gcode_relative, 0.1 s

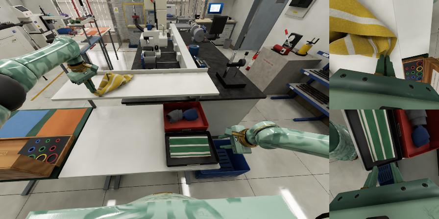R 343 -304 172, 33 24 -91, 94 -5 33, 35. L 612 362 314, -1 -2 -100, -89 46 0, 3. Base. Head -3 48. Camera 112 -4 688, 67 -3 -74, -5 -100 0

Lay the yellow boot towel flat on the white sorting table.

T1 G91 G1 X0.5 Y0.9 Z1.6 A0.5 B0.0 C0.0 S35.5
T2 G91 G1 X-0.6 Y-1.1 Z3.0 A0.0 B0.0 C0.0 S6.2
